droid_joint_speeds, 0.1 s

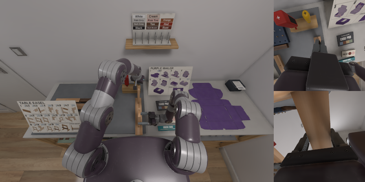R joints 13 81 32 77 -102 -88 -10, 338 -29 138, 2 100 -1, -100 2 0, 70. L joints -23 56 -8 86 -1 23 2, 592 -33 274, 35 -14 -93, -37 -93 0, 6. Torso joints 859. Base. Head -1 53. Camera 17 -3 926, 60 -1 -80, -2 -100 0

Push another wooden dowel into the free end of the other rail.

[0.00, 0.00, 0.00, 0.01, 0.00, 0.00, -0.01, 0.37, -0.01, -0.02, 0.00, 0.01, -0.01, 0.01, 0.01, 0.82, 0.000, 0.000, 0.000, 0.00, 0.00, 0.00]
